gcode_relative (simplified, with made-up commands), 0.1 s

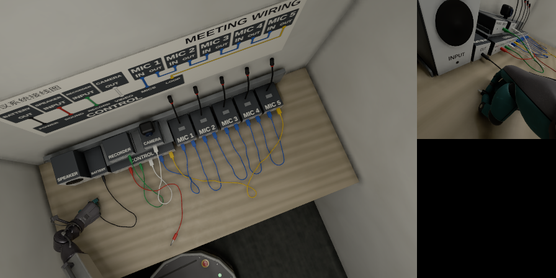R 747 148 -4, 34 9 -94, 27 -96 0, 0, tips 18 37 104, 19 56 103, 7 31 75, -8 28 70, -16 29 62. Base. Camera 560 -367 1404, 17 -7 -98, -42 -91 0

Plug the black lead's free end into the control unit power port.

G91 G1 X-0.4 Y0.0 Z10.0 A0.0 B0.0 C0.0 S0.6
